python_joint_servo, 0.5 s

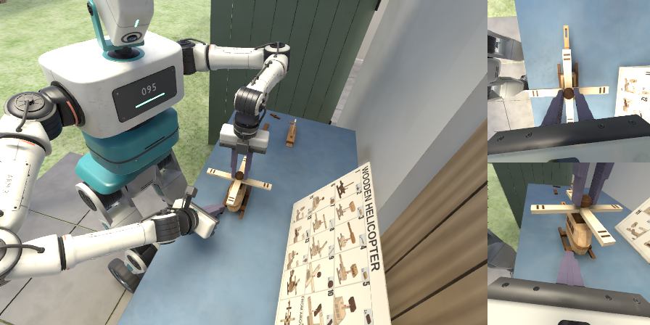R joints 72 47 -100 109 -66 27 -55, 397 13 24, 1 82 -57, 100 -1 0, 0. L joints 100 29 -92 107 99 -91 13, 410 88 134, 1 1 -100, 90 43 1, 26. Torso joints 334. Base. Camera 691 -408 733, -35 63 -69, 82 57 11
right.servo_j([1.262, 0.813, -1.744, 1.907, -1.147, 0.475, -0.951])
right.gripper.move(0.000)
left.servo_j([1.746, 0.511, -1.602, 1.869, 1.726, -1.583, 0.232])
left.gripper.move(0.026)
torso.move(0.334)
base.move(0.000, 0.000, 0.000)

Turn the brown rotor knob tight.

right.servo_j([1.258, 0.804, -1.758, 1.894, -1.159, 0.475, -0.946])
left.servo_j([1.699, 0.515, -1.557, 1.865, 1.703, -1.614, -0.811])
left.gripper.move(0.000)
torso.move(0.337)
